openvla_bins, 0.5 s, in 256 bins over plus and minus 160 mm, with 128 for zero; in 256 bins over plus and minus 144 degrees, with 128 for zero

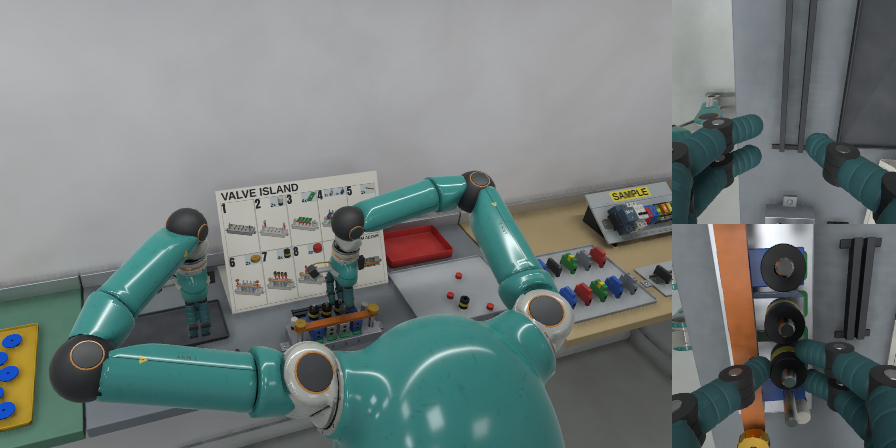R 9 183 1300, -7 79 61, -36 -59 72, 16, tips 0 -17 145, 12 15 146, -12 18 147. L -280 199 1136, -7 82 57, -35 -55 76, 28, tips 0 23 145, 12 -22 147, -12 -23 147. Base. Camera 982, 7 -82 -57

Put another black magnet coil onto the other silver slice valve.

139 114 121 128 128 128 62 128 122 128 128 135 128 128 132 128 128 128 128 128 128 128 58 128 128 128 128 128 128 128 128 128 128 128 128
